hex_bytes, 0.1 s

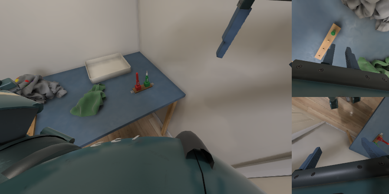R 202 95 176, 0 100 0, -94 0 34, 110. L -606 408 296, 0 100 0, 65 1 76, 29. Base. Head 20 50. Camera 535, 0 77 64, 100 0 0

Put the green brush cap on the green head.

8008008008008008000008457858B880180F7E0BBF800800800800800
